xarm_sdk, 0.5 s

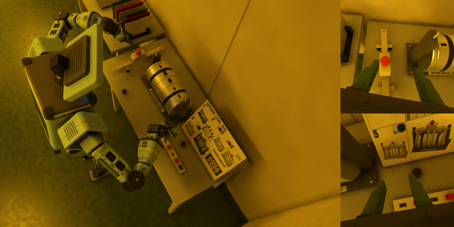R 489 -348 169, 64 -1 -76, 0 -100 1, 42. L 502 289 329, 63 -12 -77, -18 -98 0, 65. Base. Camera 3 -855 1826, 28 34 -90, 87 -48 9
right.set_servo_cartesian([488.7, -348.2, 168.8, 179.3, -40.1, 0.6])
right.set_gripper_position(324)
left.set_servo_cartesian([502.3, 289.1, 329.0, -179.8, -39.8, -10.8])
left.set_gripper_position(499)
base.move(0.0, 0.0, 0.0)

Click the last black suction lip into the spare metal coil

right.set_servo_cartesian([466.2, -452.3, 112.6, 179.6, -40.4, 0.4])
left.set_servo_cartesian([502.4, 289.1, 328.9, -179.7, -39.8, -10.8])
base.move(0.0, -0.1, 0.0)
